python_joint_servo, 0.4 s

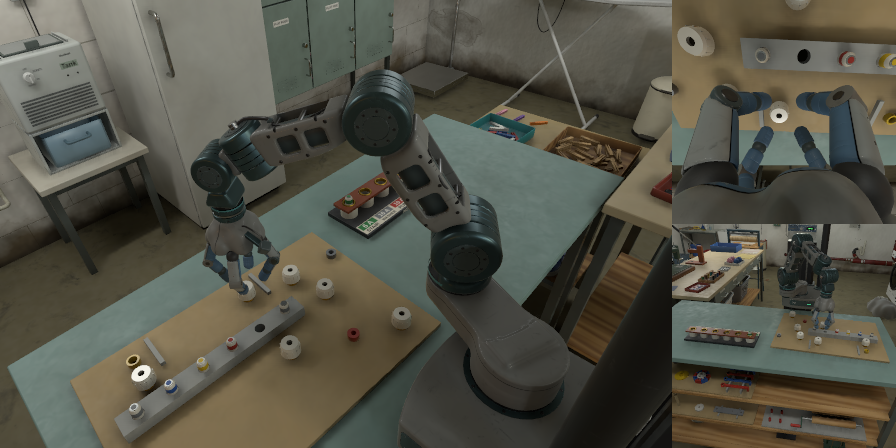R joints 22 -56 26 93 0 61 -11, 560 166 123, 0 0 -100, 72 70 0, 50, tips 0 -35 157, 34 0 157, 0 34 157, -35 0 157. Torso joints 579. Base. Camera -34 474 771, 56 -54 -64, -72 -69 -4
arm.servo_j([0.386, -0.974, 0.453, 1.620, 0.007, 1.071, -0.189])
arm.gripper.move(0.050)
arm.move_thumb(0.000, -0.035, 0.157)
arm.move_index(0.034, 0.000, 0.157)
arm.move_middle(0.000, 0.034, 0.157)
arm.move_ring(-0.035, 0.000, 0.157)
torso.move(0.579)
base.move(0.000, 0.000, 0.000)

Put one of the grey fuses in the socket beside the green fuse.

arm.servo_j([0.152, -0.932, 0.551, 1.466, 0.001, 1.125, 0.007])
arm.move_index(0.035, 0.000, 0.157)
arm.move_middle(0.000, 0.035, 0.157)
